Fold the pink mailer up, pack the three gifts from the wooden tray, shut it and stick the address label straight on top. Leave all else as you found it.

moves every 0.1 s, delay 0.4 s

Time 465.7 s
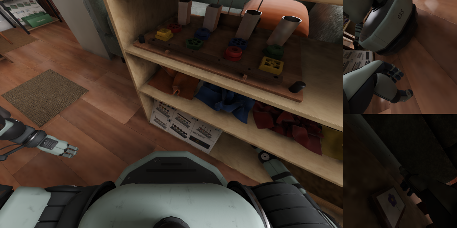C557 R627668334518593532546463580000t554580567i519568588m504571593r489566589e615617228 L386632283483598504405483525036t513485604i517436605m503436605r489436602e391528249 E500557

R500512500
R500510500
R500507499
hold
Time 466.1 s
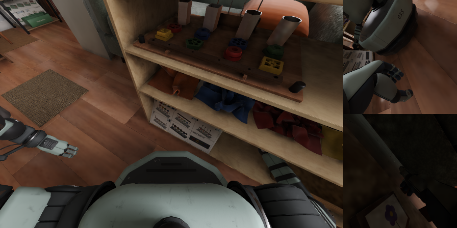C557 R631672341518593532546463580000t554580567i519568588m504571593r489566589e614619235 L386632283483598504405483525036t513485604i517436605m503436605r489436602e391528248 E500557

hold
hold
R497501499500507499500
R493503497500512500500
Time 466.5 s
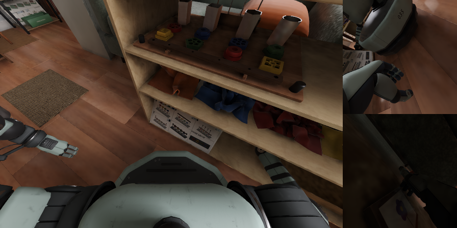C557 R630676341518593532546463580000t554580567i519568588m504571593r489566589e612621236 L386632283483598504405483525036t513485604i517436605m503436605r489436602e391528248 E500557

R491504494500510500500
R492502490500504500500
R492502488e497501490
R492502487e498500488
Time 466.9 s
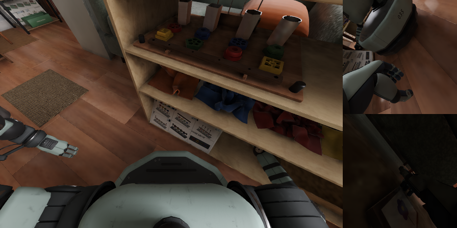C557 R630676340521593531551463577000t554580567i519568588m504571593r489566589e611622236 L386632283483598504405483525036t513485604i517436605m503436605r489436602e391528248 E500557

R491502485e499499487
R490502482m500498500
R489502480
R488502479m500497501
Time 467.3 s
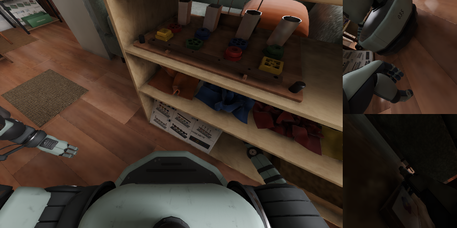C557 R627677337523593530556462574000t554580567i519568588m504572593r489566589e609625234 L387632283483598504405483525036t513485604i517436605m503436605r489436602e391528249 E500557

R488502479e504493487
R488502479e508489490
R488502479m500496500
R488503479
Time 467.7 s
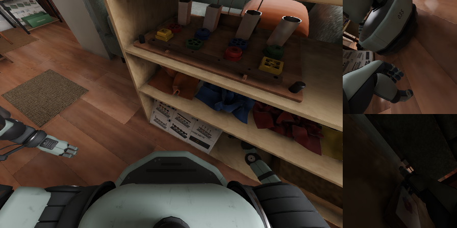C557 R623677330523593530556462574000t554580567i519568588m504572593r489566589e609624229 L387632283483598505405483525036t513485604i517436605m503436605r489436602e391528249 E500557

R488503480
R488503480
R488503479
R489503480
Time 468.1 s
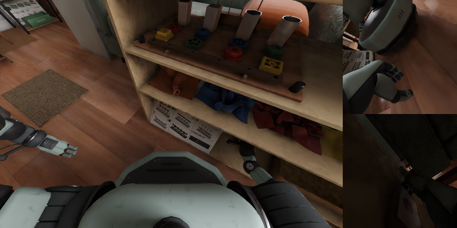C557 R618676321523593530556462574000t554580567i519568588m504571594r489566589e611620224 L387632283483598504405483525036t513485604i517436605m503436605r489436602e391528249 E500557

R493503487m500496500
R497503494
hold
hold
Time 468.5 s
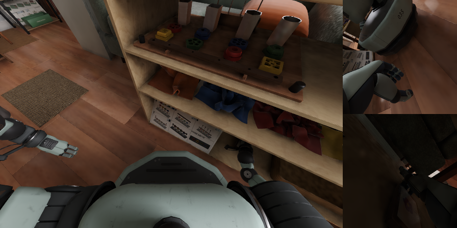C557 R613676313523592530556462574000t554580567i519568588m504571593r489566589e611619219 L387632283483598505405483525036t513485604i517436605m503436605r489436602e391528249 E500557

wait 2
B500502498
B500504496
B499506494
B499507493
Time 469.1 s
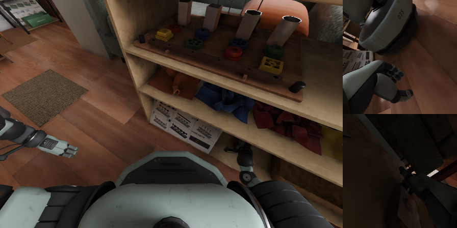C557 R612676311523592530556462574000t554580567i519568588m504571593r489566589e611618217 L387632283483599505405483525036t513485604i517436605m503436605r489436602e391528249 E500557

B499508492
B500509491
B500510490
B499511490
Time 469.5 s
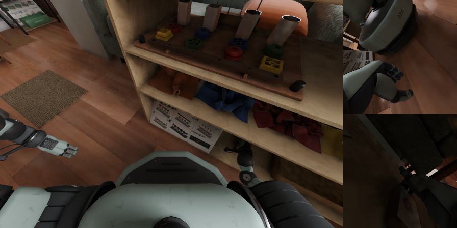C557 R612676311523593530555462574000t554580567i519568588m504571593r489566589e611618218 L387632283483598505405483525036t513485604i517436605m503436605r489436602e392528248 E500557

B499511490
B499511489
B500510489
B499510490
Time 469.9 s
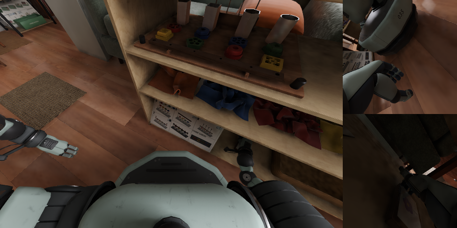C557 R612676311523593530556462574000t554580567i519568588m504571593r489566589e611618218 L387632283483598505405483525036t513485604i517436605m503436605r489436602e392528248 E500557

B499509492
B499508493
Rm500497501 B500506494
B500505495
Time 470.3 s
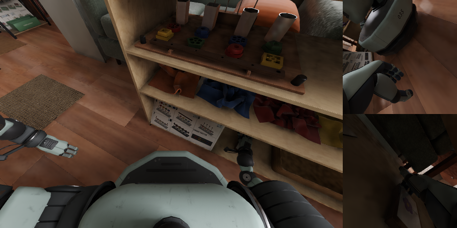C557 R612676311523593530555462574000t554580567i519568588m504570593r489566589e611618218 L387632283483599505405483525036t513485604i517436605m503436605r489436602e392528248 E500557

B500503496
hold
Rm499497500 B500501499
B500502498
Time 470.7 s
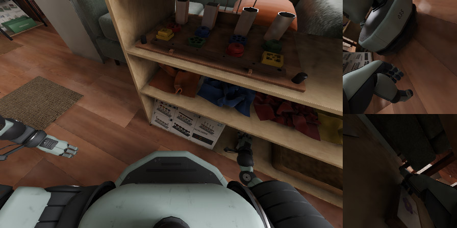C557 R612676311523592530555462574000t554580567i519568588m504571593r489566589e611618218 L387632283483599505405483525036t513485604i517436605m503436605r489436602e392528248 E500557

B500504497
B499505495
Rm500496500 B499506494
B499508492
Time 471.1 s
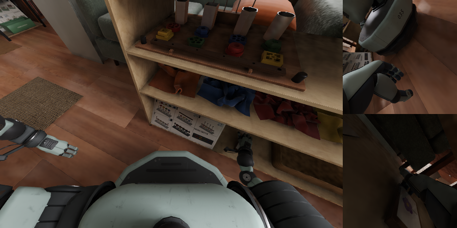C557 R612676311523592531555462574000t554580567i519568588m504571594r489566589e611618217 L387632283483598505405483525036t513485604i517436605m503436605r489436602e391528249 E500557

B500509491
B500510490
B499510490
Rm501496500 B499511490
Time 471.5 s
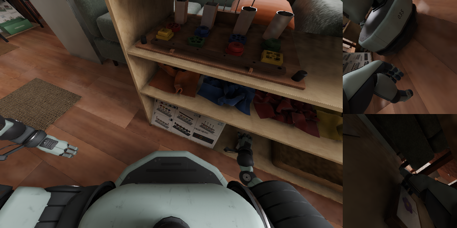C557 R612676311523592530555462574000t554580567i519568588m503571593r489566589e611618218 L387632283483598505405483525036t513485604i517436605m503436605r489436602e392528248 E500557

B499511489
B499510489
B499509490
B500509492
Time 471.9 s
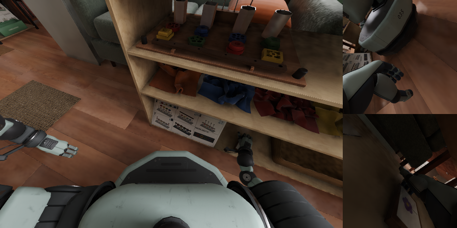C557 R612676311523592530555462574000t554580567i519568588m504571593r489566589e611618218 L387632283483599505405483525036t513485604i517436605m503436605r489436602e392528248 E500557

B500508493
B500507494
Rm499497500 B499505495
B499504496
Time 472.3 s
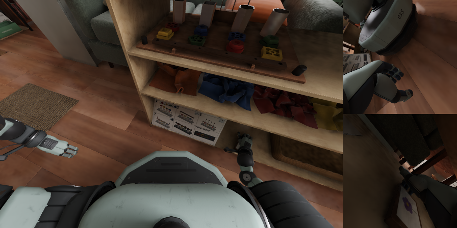C557 R612676311523592530555462574000t554580567i519568588m505570593r489566589e611618218 L387632283483598505405483525036t513485604i517436605m503436605r489436602e392528248 E500557

hold
B500501498
B500502497
Rm500498501 B500503497
